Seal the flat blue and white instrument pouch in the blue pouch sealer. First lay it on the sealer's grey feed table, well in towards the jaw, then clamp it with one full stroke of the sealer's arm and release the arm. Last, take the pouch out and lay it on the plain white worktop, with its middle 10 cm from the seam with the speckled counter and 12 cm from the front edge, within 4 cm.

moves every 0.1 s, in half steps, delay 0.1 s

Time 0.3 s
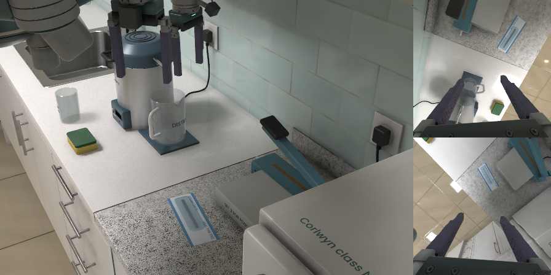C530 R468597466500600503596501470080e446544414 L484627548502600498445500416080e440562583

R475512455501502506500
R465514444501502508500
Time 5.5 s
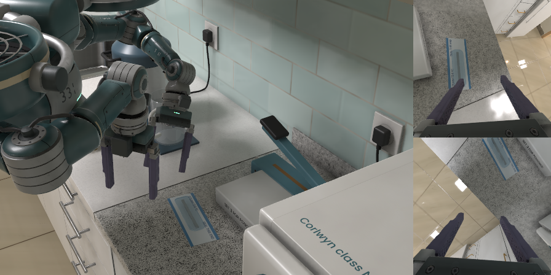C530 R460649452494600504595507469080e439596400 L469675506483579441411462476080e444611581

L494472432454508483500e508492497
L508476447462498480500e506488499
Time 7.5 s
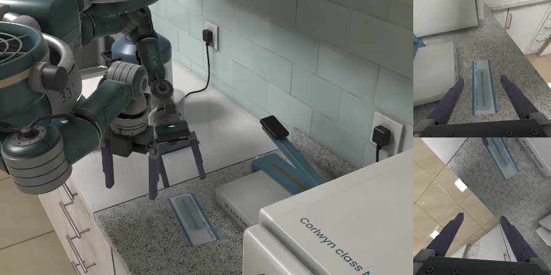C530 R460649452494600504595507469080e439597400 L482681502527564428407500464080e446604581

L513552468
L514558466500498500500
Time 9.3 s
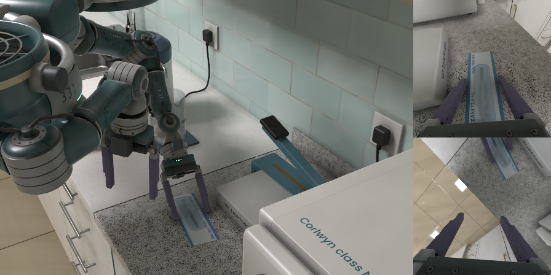C530 R460649452494600504595507469080e439597400 L486700494528564429407500464070e450623572

hold
L498500498
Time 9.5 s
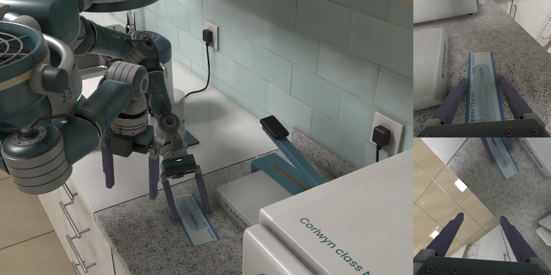C530 R460649452494600504595507469080e439597400 L486700494528564429407500464069e449623572

L498480498
L498452498
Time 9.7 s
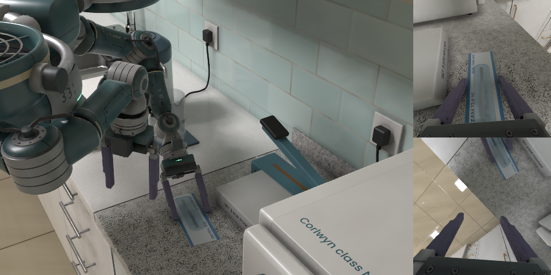C530 R460649451494600504595507469080e439597400 L486700494528564429407500464069e449623572

L506428499500496500500
L512422497500490500500
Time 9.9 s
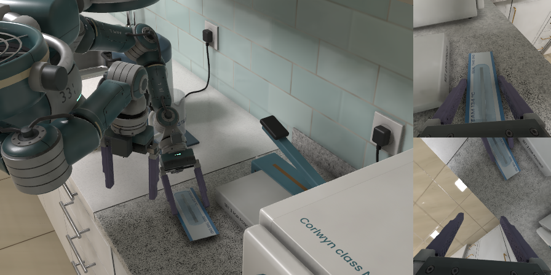C530 R460649452494600504595507469080e439597400 L486694494528564429407500464069e451619573

L520440496500478500500
L530462495500468500500
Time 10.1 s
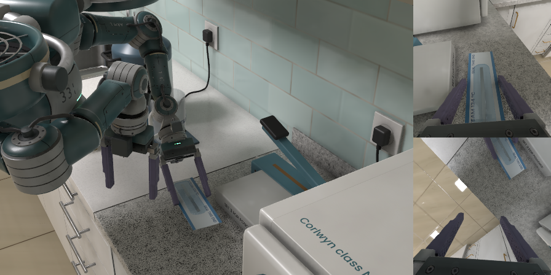C530 R460649452494600504595507469080e439597400 L487686494531564430409500459069e454611573

L531484492500462500500
L533494492500462498500
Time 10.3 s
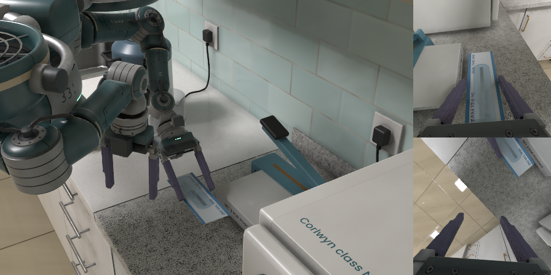C530 R460649452494600504595507469080e439597400 L491683493540565435415500448069e455607573

L534500494500462498500
L534500496498462500500
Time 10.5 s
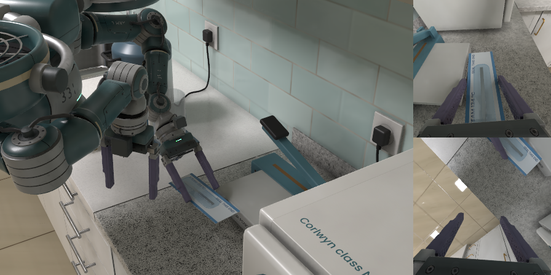C530 R460649451494600504595507469080e439597400 L494683492549564441423501437069e457608571

L532500496498462500500
L532500496500462498500
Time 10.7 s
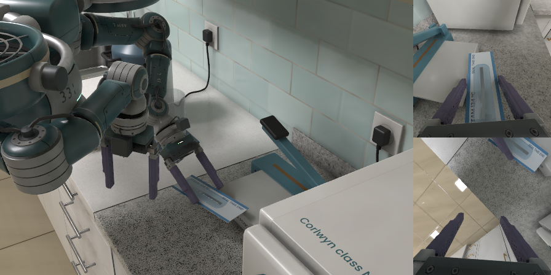C530 R460649451494600504595507469080e439597400 L497683492556564448432500427069e459610568

L532500496502462498500
L532498496500462498500
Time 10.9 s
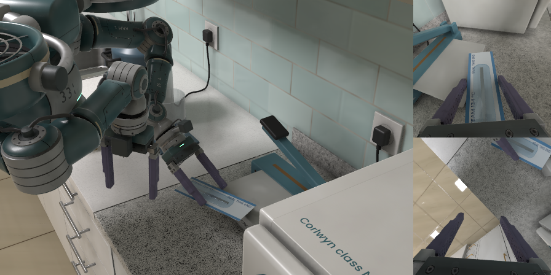C530 R460649452494600504595507469080e439596400 L501683492563564456443500418069e461612564

L530498497500462500500
L530500499500462500500
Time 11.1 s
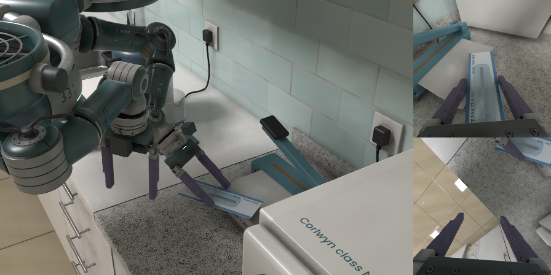C530 R460649452494600504595507469080e439596400 L504683491569564465454500411069e463614560

L530500499500462498500
L530500499500462498500
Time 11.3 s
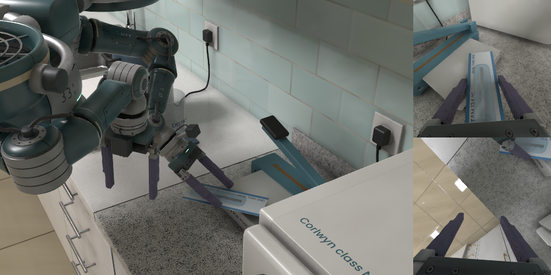C530 R460649451494600504595507469080e439596400 L507683491573564475467500406069e465616555

L528500497500460500500
L528498497500462500500
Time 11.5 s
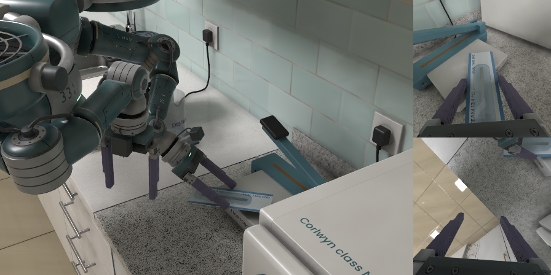C530 R460649451494600504595507469080e439597400 L510683491576563485480500402069e467618550

L528500497500462498500
L528500499500462498500
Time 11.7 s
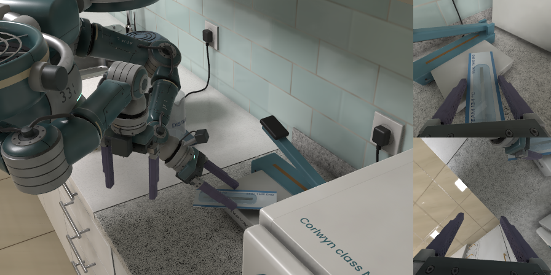C530 R460649451494600504595507469080e439596400 L513683491577563496494500400069e468620544

L526500497500462498500
L526498497500462500500
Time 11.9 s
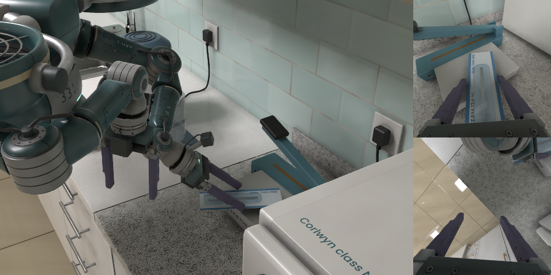C530 R460649451494600504595507469080e439597400 L516683491577563506508500400069e468622539

L526498497500462500500
L524498497500462500500
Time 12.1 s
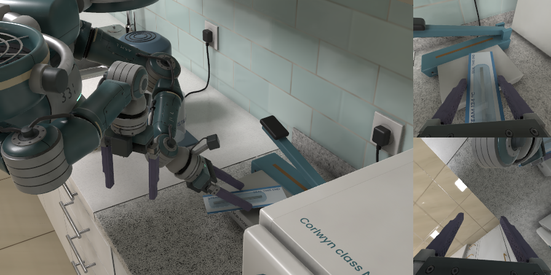C530 R460649451494600504595507469080e439597400 L518683490576563517522500402069e468623532

L522500498500464498500
L520500498500468498500
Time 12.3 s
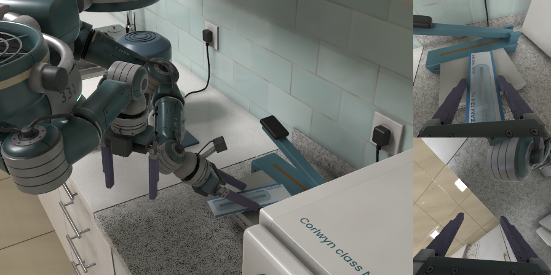C530 R460649452494600504595507469080e439597400 L521683490573563528535500406069e467624526

L516500498500474498500
L512498499500482500500
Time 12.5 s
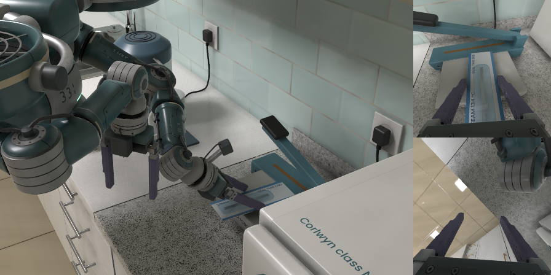C530 R460649451494600504595507469080e439597400 L523683490569563536545500411069e466625519

L506500499500492500500
hold
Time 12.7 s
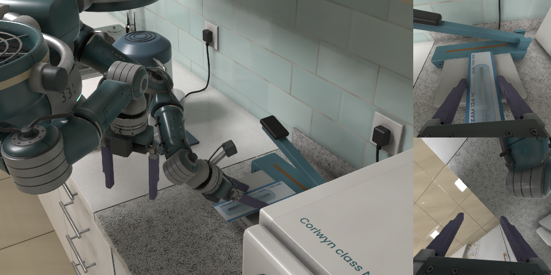C530 R460649451494600504595507469080e439597400 L524683490567563539550500414069e465625515

hold
hold
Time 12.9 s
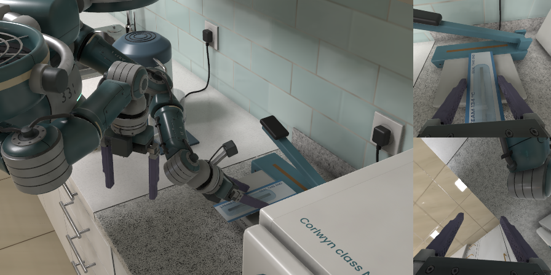C530 R460649452494600504595507469080e439597400 L524683490567563539550500414069e464625514

L516504514
L531508529500498500500
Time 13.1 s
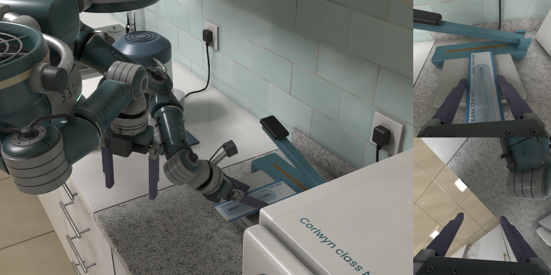C530 R460649451494600504595507469080e439597400 L524683490567563539550500414069e465625514

L543512539
L547514539
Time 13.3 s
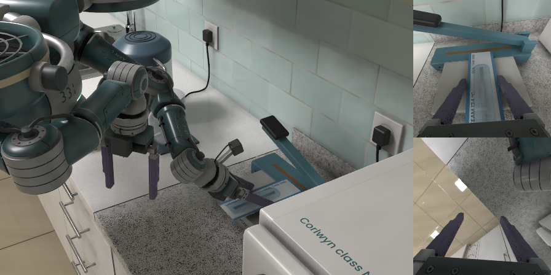C530 R460649452494600504595507469080e439597400 L528684493567563540551500414069e465625515

L542514534
L533514526
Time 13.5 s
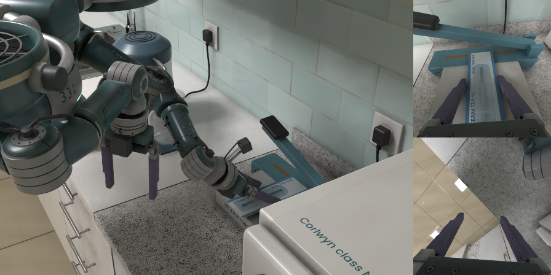C530 R460649452494600504595507469080e439597400 L533685498567563540551500414069e465625516

L524514517
L517512512
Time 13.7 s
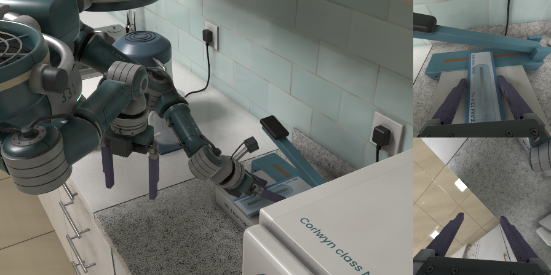C530 R460649451494600504595507469080e439597400 L536687500567563540551500414069e465625515

L509506505
L504502502
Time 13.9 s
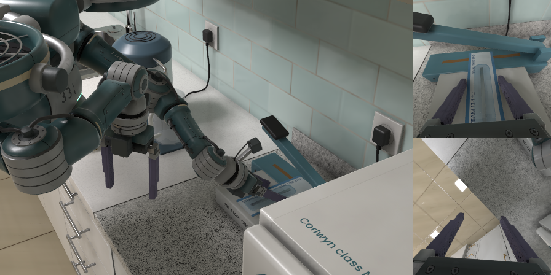C530 R460649451494600504595507469080e439597400 L538688501567563540551500414069e464626514

hold
hold
